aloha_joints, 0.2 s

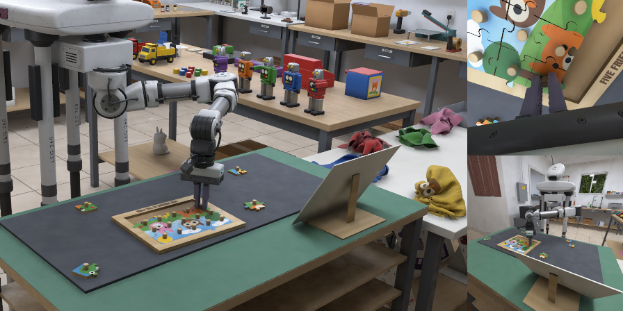R joints -50 98 92 115 84 85 2, 685 -60 35, 1 0 -100, -91 -41 0, 10. Torso joints 620. Base. Camera 1732 -1289 750, -57 75 -33, 78 62 5
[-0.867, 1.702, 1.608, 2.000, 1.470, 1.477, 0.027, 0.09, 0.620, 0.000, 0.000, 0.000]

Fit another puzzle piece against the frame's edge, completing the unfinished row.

[-0.868, 1.701, 1.612, 1.997, 1.473, 1.477, 0.032, 0.19, 0.620, 0.000, 0.000, 0.000]
